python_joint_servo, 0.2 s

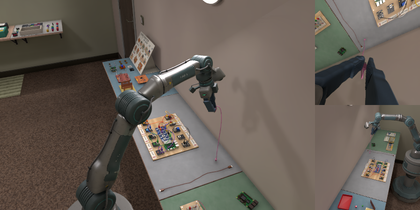R joints 2 28 61 -13 80 65, 678 -81 360, 19 -24 -95, 90 42 8, 9. Torso joints 81. Base. Camera -148 -598 1063, 54 61 -58, 73 -68 -3
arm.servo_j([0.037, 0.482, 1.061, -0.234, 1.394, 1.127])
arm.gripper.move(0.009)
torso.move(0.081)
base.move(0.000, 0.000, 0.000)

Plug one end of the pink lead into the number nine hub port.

arm.gripper.move(0.007)
